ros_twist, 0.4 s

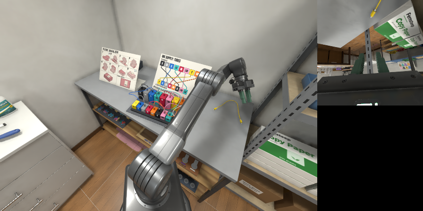R 395 -602 171, -75 -11 -66, 13 -99 1, 28. Base. Head -7 44. Camera -87 -13 672, 71 -8 -70, -12 -99 0

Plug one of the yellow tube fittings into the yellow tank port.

twist: {linear: {x: -0.015, y: -0.061, z: -0.228}, angular: {x: 0.03, y: 0.04, z: -0.09}}
gripper: {position: 0.028}
cmd_vel: {linear: {x: 0.000, y: 0.000}, angular: {z: 0.000}}
head: {pan: 0.00, tilt: 0.00}
